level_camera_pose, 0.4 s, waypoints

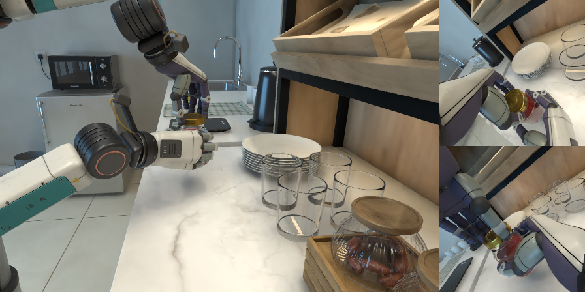R -56 196 632, 14 24 96, 99 1 -15, 64, tips 14 6 123, 21 85 123, 4 84 123, -13 85 120, -28 80 107. L -57 144 631, 2 100 1, -60 2 -80, 52, tips 16 -14 122, 21 -81 123, 4 -82 123, -13 -74 119, -28 -77 107. Camera 1204, 0 32 95, 100 -1 0
R486549408514524596599501485064t500500500i500500500m500500500r500500500l500500500 L486536408502600501440502420052t500500500i500500500m500500500r500500500l500500500

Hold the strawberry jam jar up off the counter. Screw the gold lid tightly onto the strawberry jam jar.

R486549408514524596599500485048t502540489i500478498m501486497r500492499 L485536407501600500403501477037t502463487i499524496m501514497r500502500
